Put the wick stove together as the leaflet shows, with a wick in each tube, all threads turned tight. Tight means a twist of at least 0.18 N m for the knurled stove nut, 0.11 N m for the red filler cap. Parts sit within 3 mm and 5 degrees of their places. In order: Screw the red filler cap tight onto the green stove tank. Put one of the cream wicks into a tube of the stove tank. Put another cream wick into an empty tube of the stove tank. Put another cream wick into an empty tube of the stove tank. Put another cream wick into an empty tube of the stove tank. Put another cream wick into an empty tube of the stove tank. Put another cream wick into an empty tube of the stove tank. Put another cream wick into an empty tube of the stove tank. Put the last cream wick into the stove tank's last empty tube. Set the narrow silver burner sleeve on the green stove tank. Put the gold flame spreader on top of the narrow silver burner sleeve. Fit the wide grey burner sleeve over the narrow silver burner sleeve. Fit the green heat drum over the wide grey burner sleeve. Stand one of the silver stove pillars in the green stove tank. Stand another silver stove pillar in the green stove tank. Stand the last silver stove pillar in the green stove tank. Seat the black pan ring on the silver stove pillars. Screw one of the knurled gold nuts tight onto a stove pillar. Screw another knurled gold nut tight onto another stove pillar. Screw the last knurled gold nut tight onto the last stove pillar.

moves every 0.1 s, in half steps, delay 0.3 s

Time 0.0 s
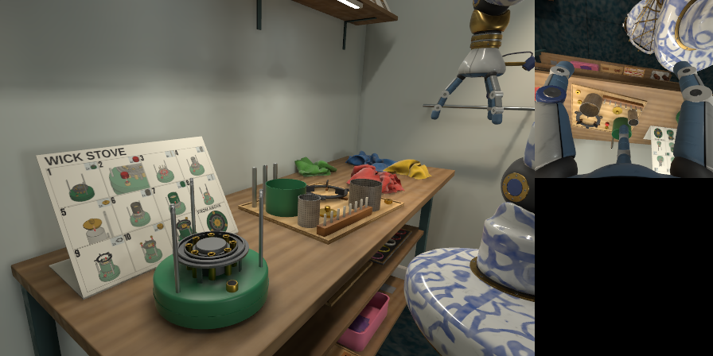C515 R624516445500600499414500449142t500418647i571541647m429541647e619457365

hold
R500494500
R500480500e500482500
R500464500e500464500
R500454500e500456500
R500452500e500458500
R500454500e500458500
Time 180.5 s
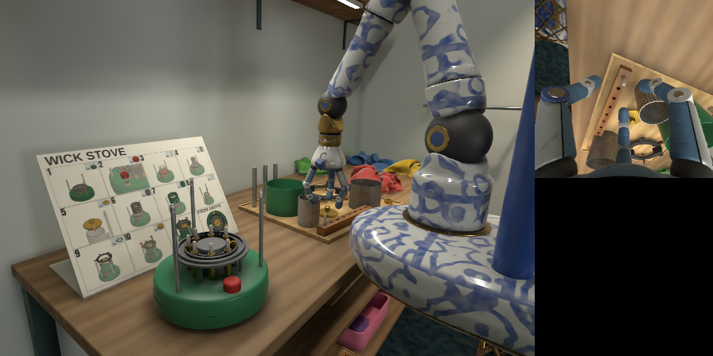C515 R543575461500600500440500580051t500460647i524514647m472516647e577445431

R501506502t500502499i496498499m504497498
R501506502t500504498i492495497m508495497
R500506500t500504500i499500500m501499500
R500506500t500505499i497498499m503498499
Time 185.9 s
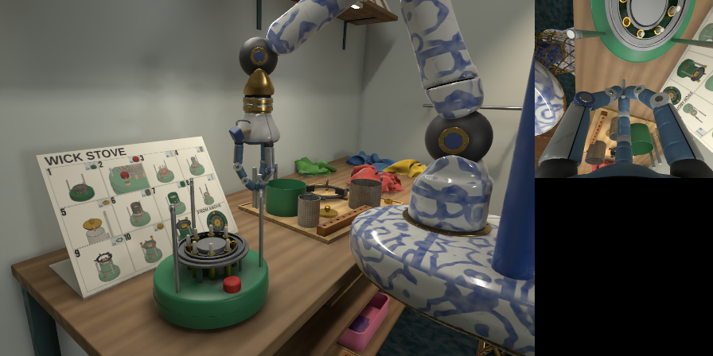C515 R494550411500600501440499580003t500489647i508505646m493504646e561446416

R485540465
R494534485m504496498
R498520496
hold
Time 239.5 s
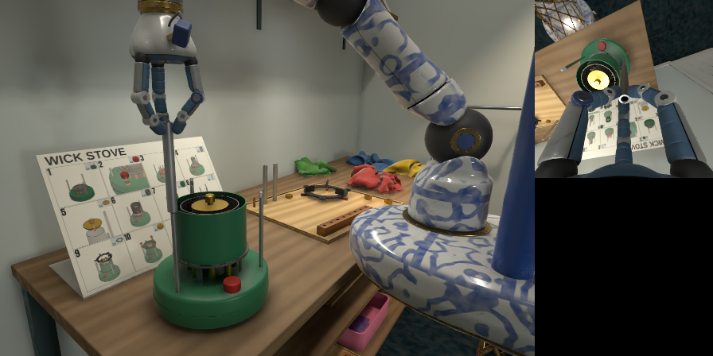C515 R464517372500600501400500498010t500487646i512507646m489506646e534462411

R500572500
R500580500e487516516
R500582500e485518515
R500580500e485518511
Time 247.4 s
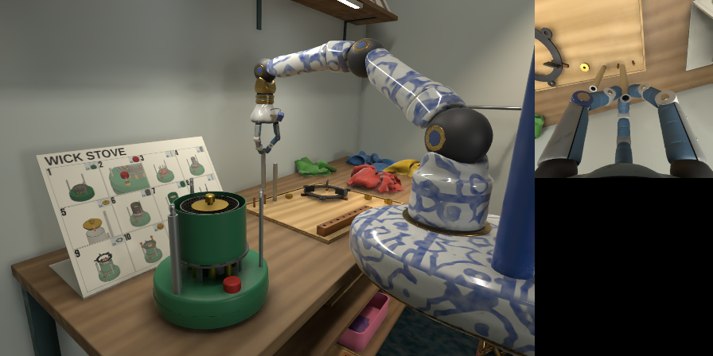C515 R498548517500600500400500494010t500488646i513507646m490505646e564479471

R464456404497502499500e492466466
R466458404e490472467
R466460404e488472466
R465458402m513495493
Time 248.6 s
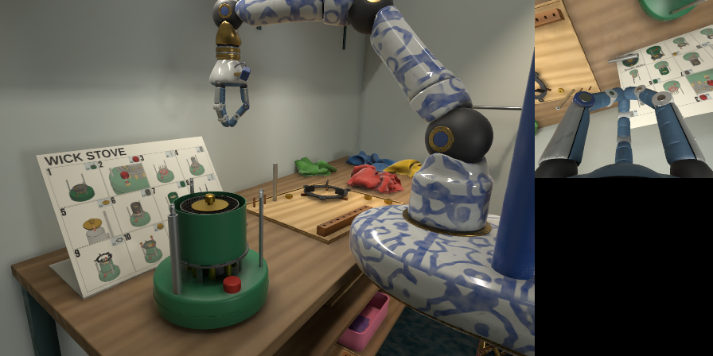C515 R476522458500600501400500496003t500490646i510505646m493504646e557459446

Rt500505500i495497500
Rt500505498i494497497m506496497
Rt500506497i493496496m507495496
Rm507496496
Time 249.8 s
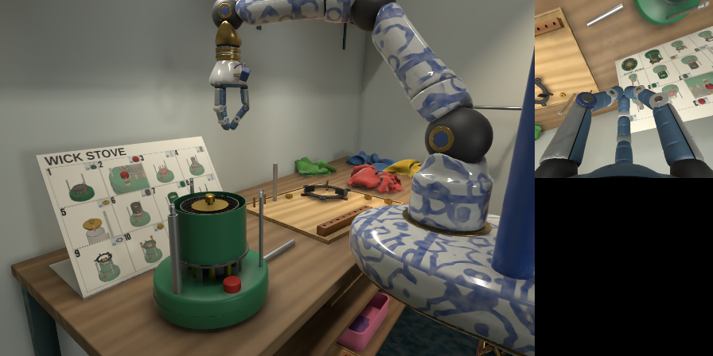C515 R479526455500600500400500501016t500483647i514508646m487508647e559457445

R543578458498524501500
R544578460498524501500
R544580460499524498500e506494493
R543580458499524498500
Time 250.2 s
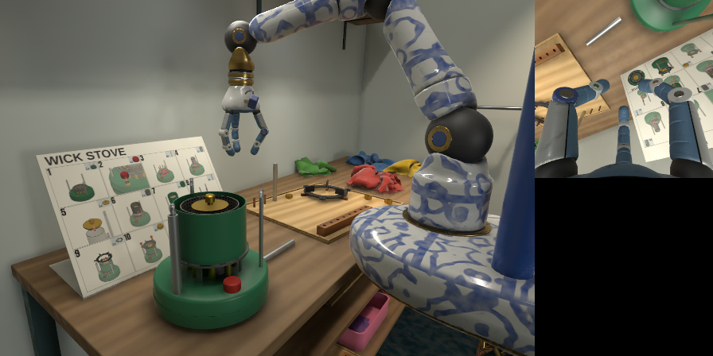C515 R488542446500600500402500519049t500468647i528516646m472516647e565452441

R540582461498526501500
R535584466498526501500
R530590472500524500500
R524592479500524500500
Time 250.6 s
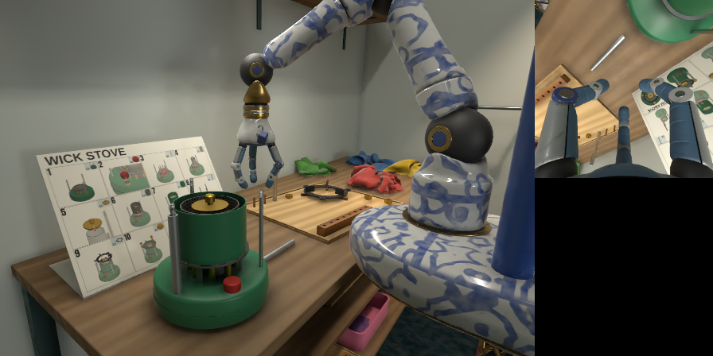C515 R497561437500600500407500537050t500467647i529517646m472516647e564452439

R517588484500522500500
R511580489500520500500e453532511
R506562493500516500500
R504542498501510502500
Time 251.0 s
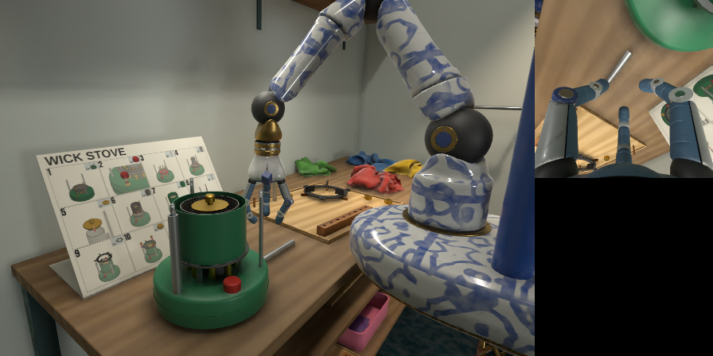C515 R503580432501600500415500553050t500467647i529517646m472516647e555456439

R502520499501506502500
hold
R500500500
hold
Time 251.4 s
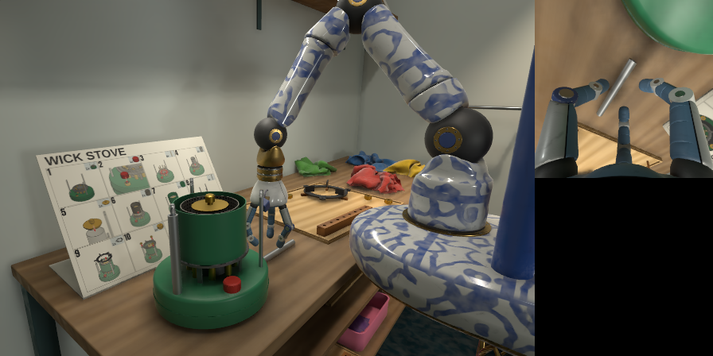C515 R504590431500600500420500561050t500467647i529517646m472516647e549461441

hold
R504516505
R510534509498500501500
R508538508
R503530503
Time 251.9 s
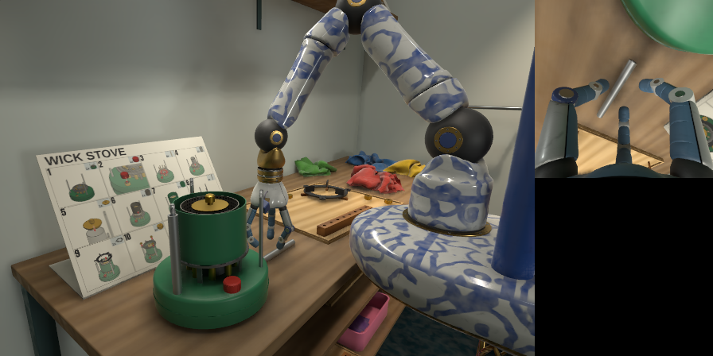C515 R504592432500600500421500561050t500467647i529517646m472516647e548461441

R502516499
hold
R500500500
hold
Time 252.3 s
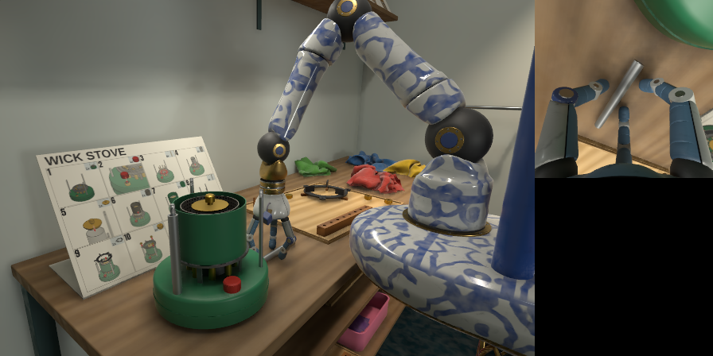C515 R505598433500600499421500561050t500467647i529517646m472516647e544465442

R500500500
hold
R500502500
hold
R500502500
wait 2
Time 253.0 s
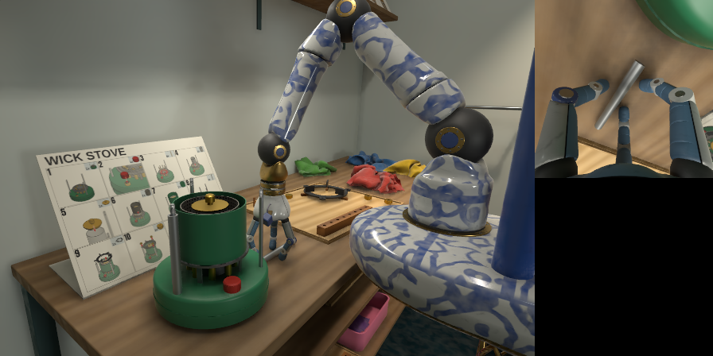C515 R505599433500600500421500561050t500467647i529517646m472516647e544465442

Rm499501499
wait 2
Rt500505501i497498501m503498501
Rt500504502m503498501
Ri496498500
Ri495497499m504497500
Rt500502500m504497500
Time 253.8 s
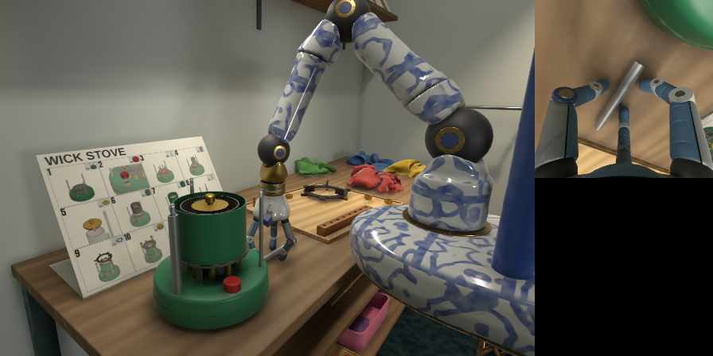C515 R505599433500600499421500561048t500469648i528516647m472516646e544465442

Ri497498500m504498500
hold
Ri499499500
hold
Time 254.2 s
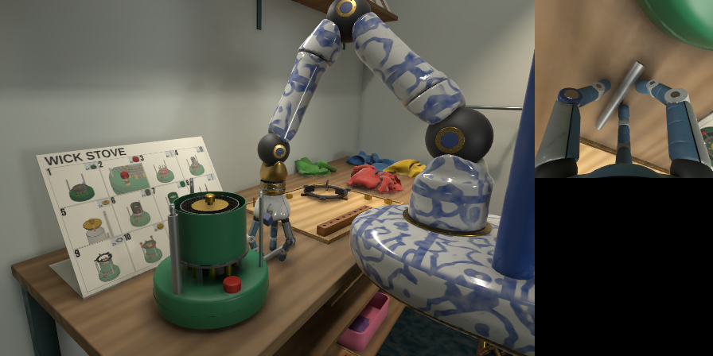C515 R505598432500600499420501561040t500470649i523513646m477513647e544465442

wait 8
R498500501500500500500
hold
R501498502
R501498502501500502500
Rt500501500
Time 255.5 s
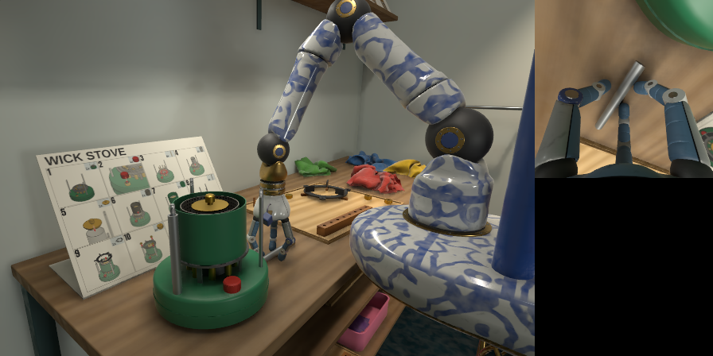C515 R505598432501600499420501561037t500471649i522512647m478513647e544465442

hold
Rt500506500
Rt500504501
Rt500504501
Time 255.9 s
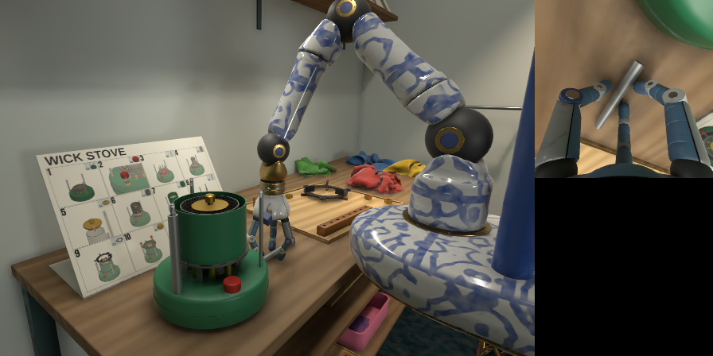C515 R505598433500600499420501560036t500472649i522512647m478513647e544465442

Rt500505501
hold
Rt500505501
Rt500506499
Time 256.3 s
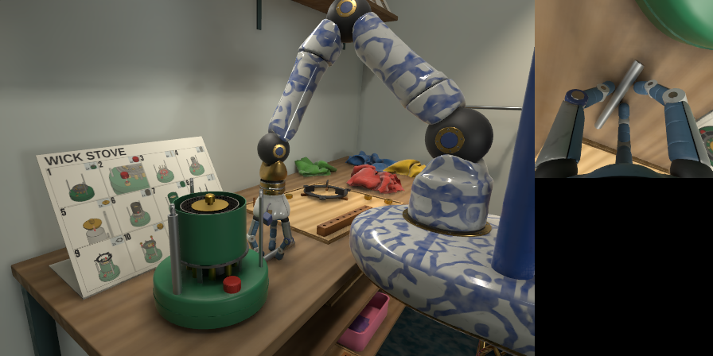C515 R505598433500600499420501561033t500477650i522512647m478513647e544465442

Rt500509498
Rt500512495
Rt500513494
Rt500513494m500498500
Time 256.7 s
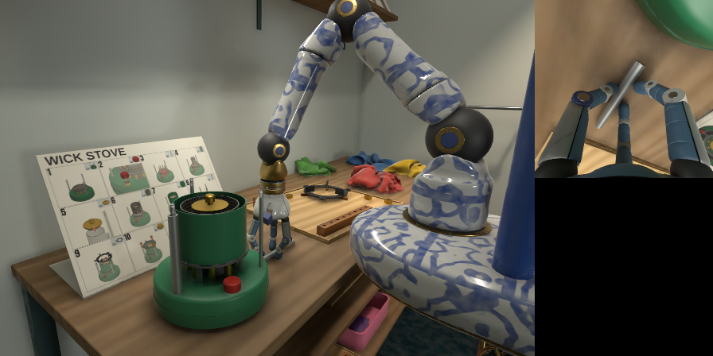C515 R505598433500600499420501561029t500483650i522513647m478513647e544465442

Rt500512494i499497500m500496499
Rt500511495i499494500m501493499
Ri498492499m502492498
R500492500t500509497i497492499m503492498
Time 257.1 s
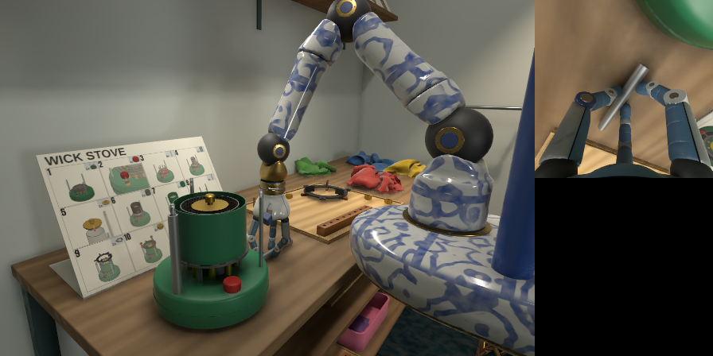C515 R505598433500600499420501561027t500490647i522516647m478516647e544465442

R500482500t500508497i496491497m504491497
R502474499
R500468500
R500456500
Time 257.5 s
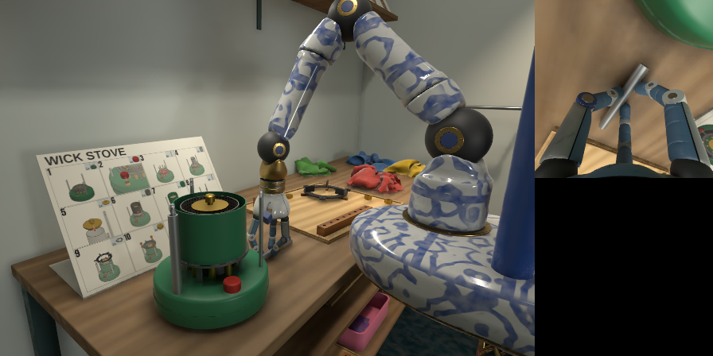C515 R505596433500600499420500561024t500491647i521514647m479514647e546464442

R500448500
R502456499
R500470500
R498484501
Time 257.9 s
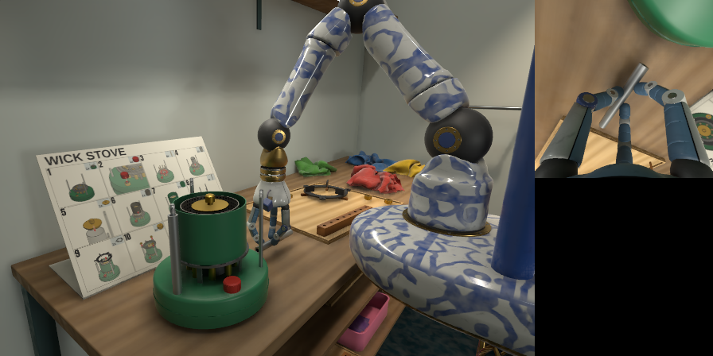C515 R505587433500600499420500561023t500491647i520514647m479514647e552458441

R500494500
hold
hold
hold
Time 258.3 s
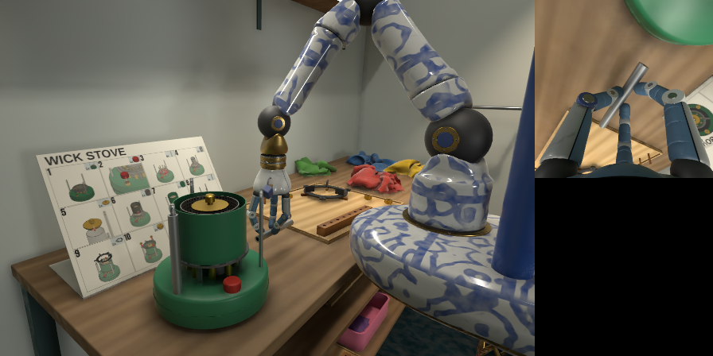C515 R505583433500600499420500561023t500491647i520514647m479514647e555456440

R500478500502496499500
R500454500502492499500
R500432500500490500500
R500418500500486500500
R500414496500486500500
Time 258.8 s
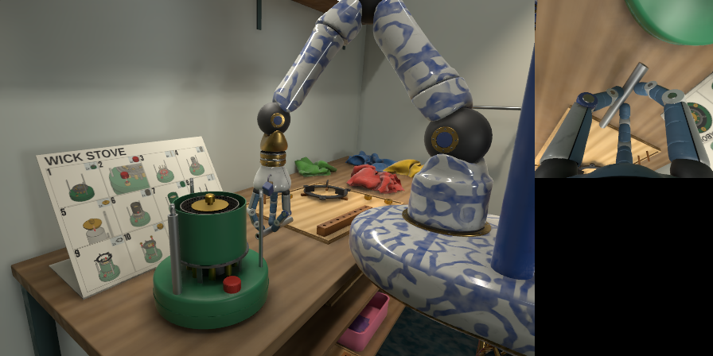C515 R505579433500600500419500558023t500491647i520514647m479514647e558454438

R501416491500486500500e548472469
R500428489498488501500
R499444487493492503500
R499454487482496508500
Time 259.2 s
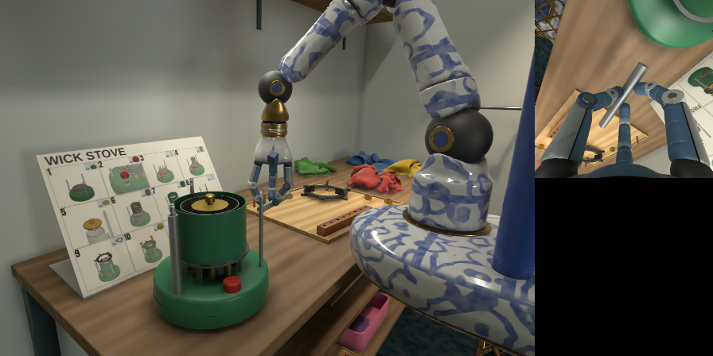C515 R505560432499600500413499550023t500491647i520514647m479514647e569447432

R502462490471498514500
R502466490466498517500
R502468488466500517500
R501468487466500517500e538504527
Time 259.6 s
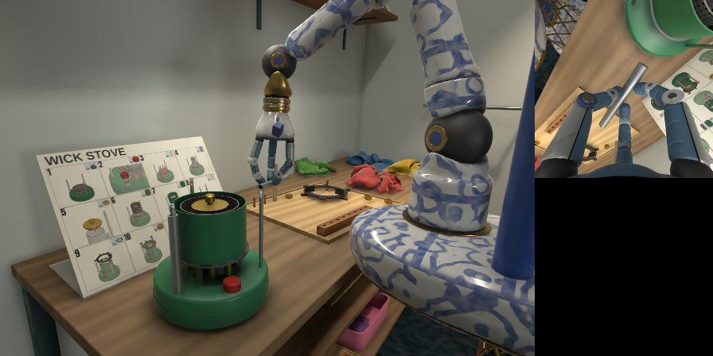C515 R505550429493599488411499546023t500491647i520514647m479514647e577444428

R502470484466500517500
R502472484464500517500
R501472482464500517500
R501470482467500518500
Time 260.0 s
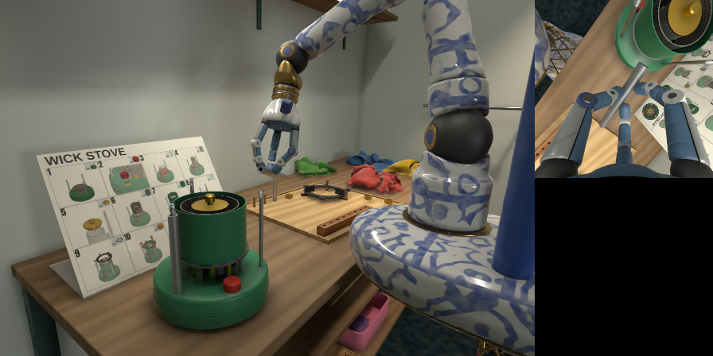C515 R505543425481591464411500546023t500491647i520514647m479514647e585444432

R501470482467500518500
R501472482466500517500
R501474482466500517500
R502474480466500517500
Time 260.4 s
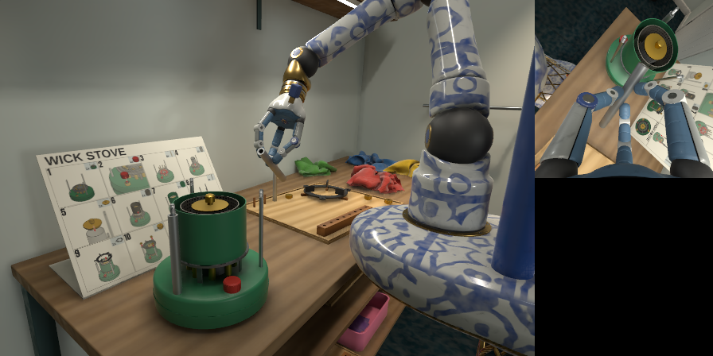C515 R505536420469576443411499546023t500491647i520514647m479514647e593449443

R502472480466500517500
R500474480467500518500
R501474482467500518500
R502474480466500517500
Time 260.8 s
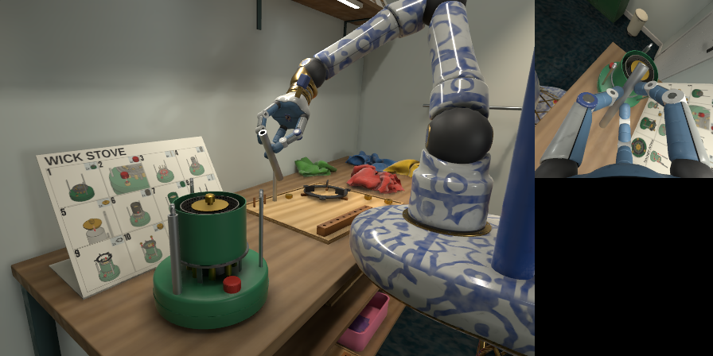C515 R505530415461555426412500547023t500491647i520514647m479514647e601457456

R500474480466500517500
R500474478467500518500
R500476478467500518500
R498480475468500516500
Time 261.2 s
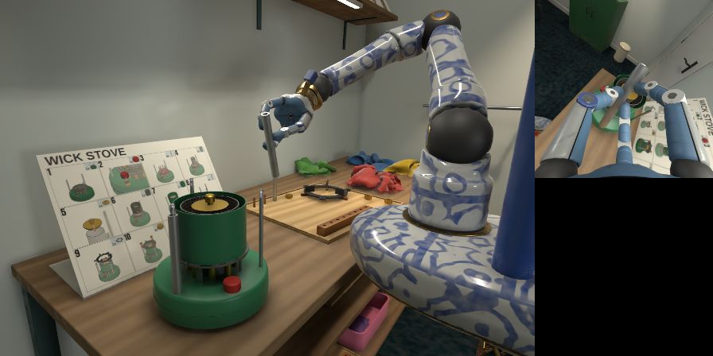C515 R504524410455529416412500547023t500491647i520514647m479514647e606471468

R494486470473500514500
R485502459484500509500
R479516450
R479520457
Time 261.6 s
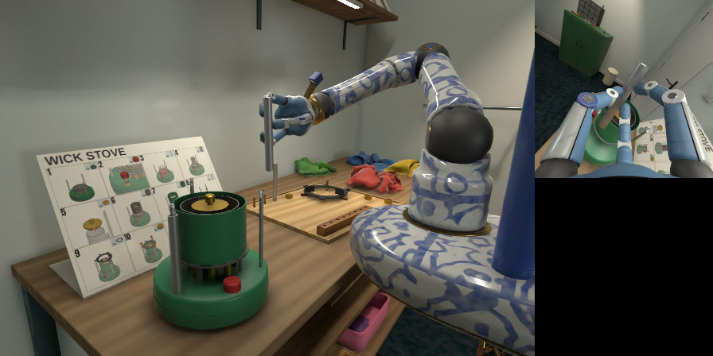C515 R503518404453504412412500547023t500491647i520514647m479514647e606488479

R485516469500500500500
R493508483
R498504494
hold
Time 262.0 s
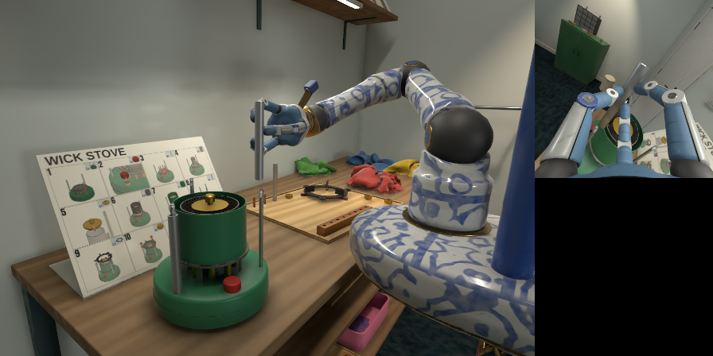C515 R499522395454500411411500546023t500491647i520514647m479514647e598496483

hold
hold
R508506503
R515514505
R512516503502500499500
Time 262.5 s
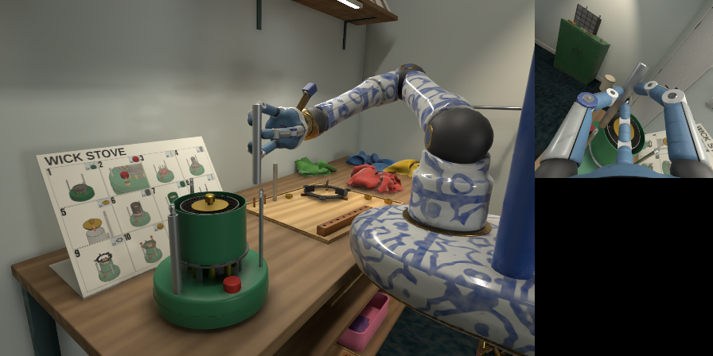C515 R499523394453501411411500547023t500491647i520514647m479514647e597496484

R504516500
R500516500
R500516500
R500510500
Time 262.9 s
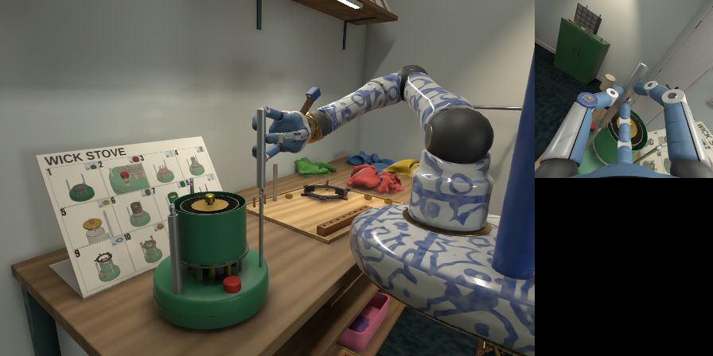C515 R501525395453501412412500547023t500491647i520514647m479514647e599497484

hold
hold
hold
R500516500
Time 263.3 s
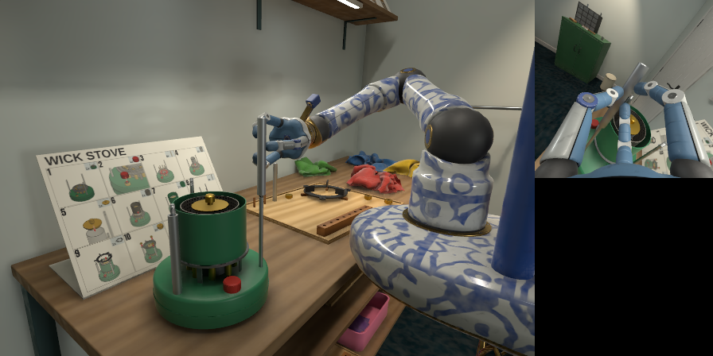C515 R501528395453501411411500547023t500491647i520514647m479514647e598499484

R500538500
R498558501
R500572500
R500580500
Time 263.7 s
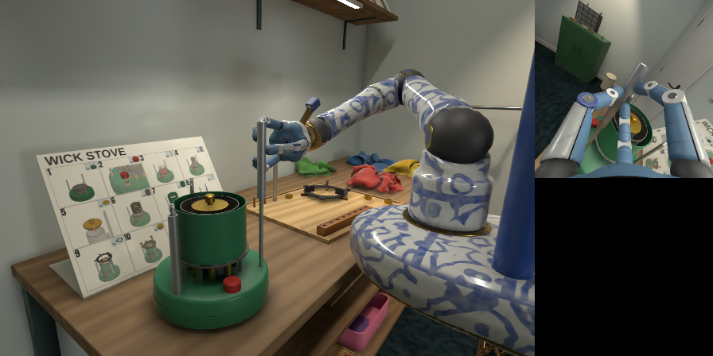C515 R501532395453501412412500547023t500491647i520514647m479514647e597502485

R499584503
R500582500
R500576500501500497500
R500558500
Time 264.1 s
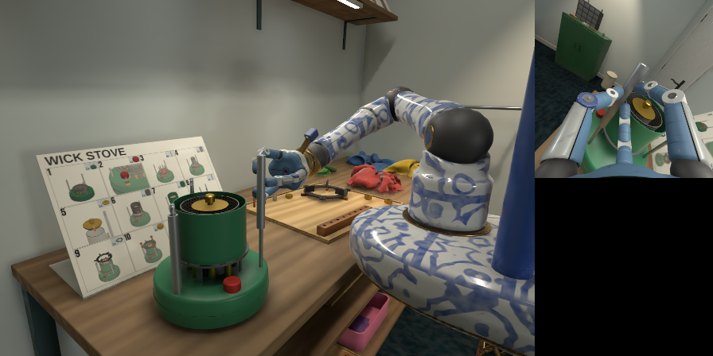C515 R501549395454500411411500546023t500491647i520514647m479514647e594514488

R500542500
R500530500
R500520500
R500510500
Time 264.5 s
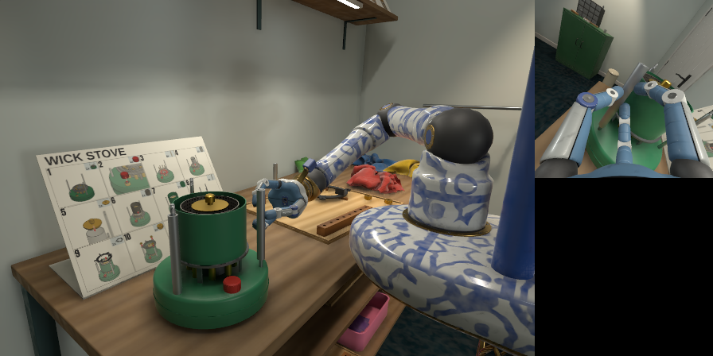C515 R501562395454501411411500546023t500491647i520513647m479514647e591524488

hold
hold
R498502501t500501500i501499500m502495499
Ri500499500m500498500
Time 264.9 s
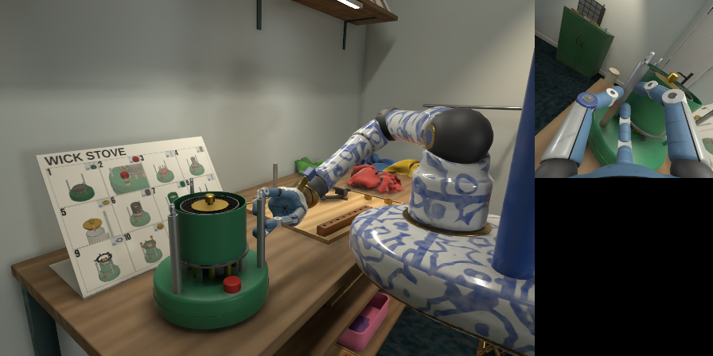C515 R501565395454501411411500546023t500491647i521513647m480514646e590525488

Rt500499500i501500500m499500500
Ri501501500m498501500
Rt500499499i502501500m497502500
Rt500498499i502502500m497502500
Rt500493499i505503500m494503500
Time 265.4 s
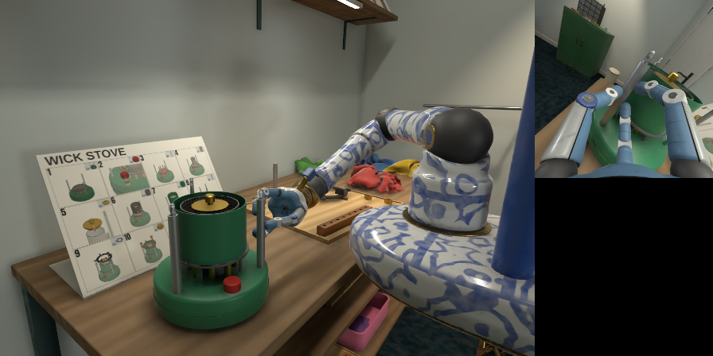C515 R501565395454501411411500546025t500489648i521514647m480514646e590525488

Rt500483499i508504500m491504500
Ri506502500m493502500
Rt500490500i502500500m497500500
Rt500497500i499498500m501498500
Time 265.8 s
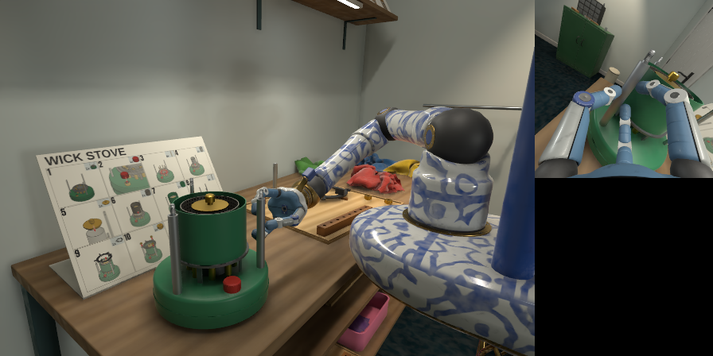C515 R501565395454501411411500546034t500484647i525516647m476516646e590525488

Ri497498500m503498500
Ri496497500m504497500
Rm504497500
R502498504
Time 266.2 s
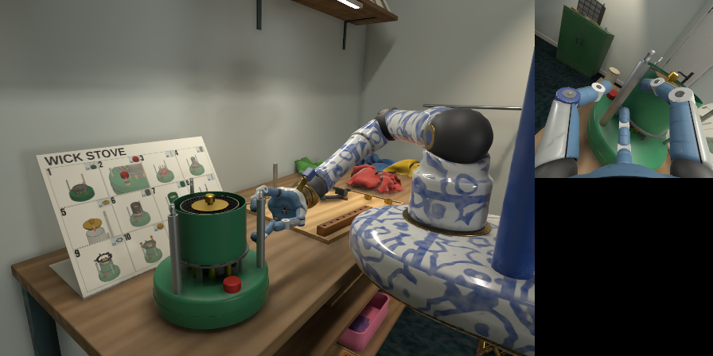C515 R501565395454501411411500546047t500472647i528517647m472517646e590525488

R510498519
R520496537
R525472548
R525444548
